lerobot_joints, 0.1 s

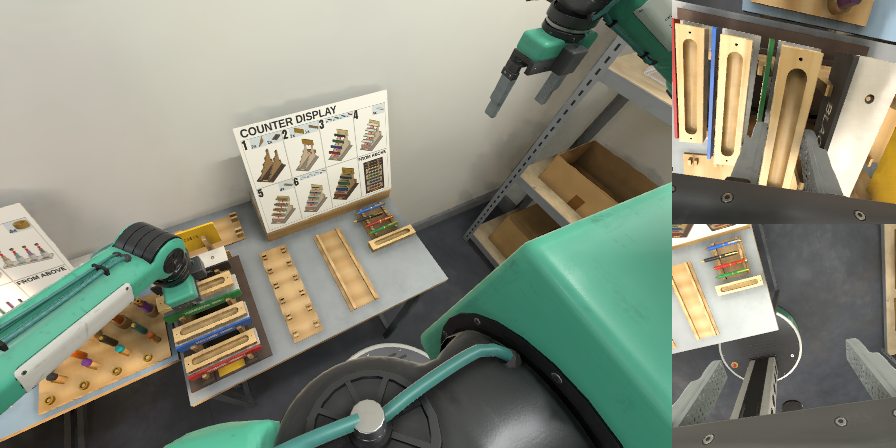R joints 74 53 -53 128 -83 115 -107, 437 -244 1255, 0 0 -100, 0 -100 0, 110. L joints 55 79 -84 117 65 -64 -43, 440 426 958, 10 1 -99, 99 5 10, 31. Torso joints 805. Base. Camera 120 272 1580, 49 -25 -83, -39 -92 5
{"right_j1.pos": 73.5, "right_j2.pos": 52.7, "right_j3.pos": -52.5, "right_j4.pos": 127.6, "right_j5.pos": -83.0, "right_j6.pos": 115.1, "right_j7.pos": -106.8, "right_grip.pos": 100, "left_j1.pos": 55.0, "left_j2.pos": 78.7, "left_j3.pos": -84.3, "left_j4.pos": 117.3, "left_j5.pos": 65.2, "left_j6.pos": -64.1, "left_j7.pos": -43.0, "left_grip.pos": 28, "t1.pos": 805.3, "forward.pos": 0.0, "left.pos": 0.0, "turn_left.pos": 0.0}

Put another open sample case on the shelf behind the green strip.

{"right_j1.pos": 73.5, "right_j2.pos": 52.7, "right_j3.pos": -52.5, "right_j4.pos": 127.7, "right_j5.pos": -83.0, "right_j6.pos": 115.1, "right_j7.pos": -106.8, "right_grip.pos": 100, "left_j1.pos": 54.4, "left_j2.pos": 78.3, "left_j3.pos": -84.5, "left_j4.pos": 116.4, "left_j5.pos": 65.2, "left_j6.pos": -62.9, "left_j7.pos": -43.3, "left_grip.pos": 25, "t1.pos": 805.3, "forward.pos": 0.1, "left.pos": 0.0, "turn_left.pos": 0.0}
